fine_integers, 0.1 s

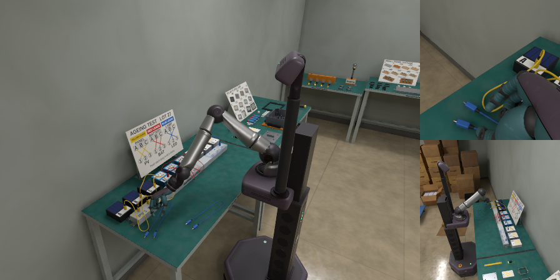R 428 493 87, -27 49 -83, 88 48 0, 12, tips 15 28 124, 15 66 126, 7 43 74, -10 41 66, -21 39 60. Base. Camera -325 1212 1040, 47 -75 -47, -85 -53 0
42834,49281,8659,-13215,-22319,-4057,1205,1520,2773,12441,1532,6630,12564,661,4325,7389,-978,4053,6579,-2103,3906,5960,0,0,0

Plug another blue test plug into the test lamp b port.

42638,49488,5590,-13125,-21901,-4339,1246,1518,2781,12441,1449,6639,12541,656,4331,7405,-981,4060,6580,-2077,3899,5962,0,-1,-1
